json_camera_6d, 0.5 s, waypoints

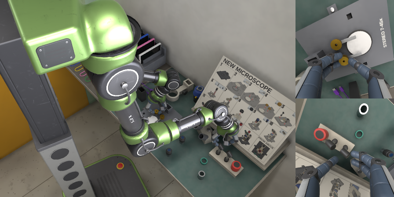R 338 198 1309, 1 63 78, -98 -14 12, 30, tips 0 -24 146, 12 23 147, -12 23 146. L 45 65 1517, 0 62 78, -97 18 -14, 14, tips 0 17 144, 12 -14 145, -12 -16 146. Base. Camera 1991, 0 -63 -78
{"right": {"position": [0.338, 0.198, 1.309], "rotation": [-0.184, 0.766, -0.615, -0.983, -0.139, 0.120], "gripper": 0.030, "thumb": [0.000, -0.024, 0.146], "index": [0.012, 0.023, 0.147], "middle": [-0.012, 0.023, 0.146]}, "left": {"position": [0.045, 0.065, 1.517], "rotation": [0.224, 0.762, -0.608, -0.975, 0.176, -0.139], "gripper": 0.014, "thumb": [0.000, 0.017, 0.144], "index": [0.012, -0.014, 0.145], "middle": [-0.012, -0.016, 0.146]}, "base": [0.000, 0.000, 0.000]}

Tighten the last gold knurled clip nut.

{"right": {"position": [0.337, 0.198, 1.309], "rotation": [-0.184, 0.766, -0.616, -0.983, -0.139, 0.120], "gripper": 0.030, "thumb": [0.000, -0.024, 0.146], "index": [0.012, 0.024, 0.147], "middle": [-0.012, 0.023, 0.146]}, "left": {"position": [0.046, 0.063, 1.515], "rotation": [0.483, 0.682, -0.549, -0.875, 0.382, -0.296], "gripper": 0.021, "thumb": [0.000, 0.020, 0.145], "index": [0.012, -0.018, 0.146], "middle": [-0.012, -0.020, 0.146]}, "base": [0.000, 0.000, 0.000]}
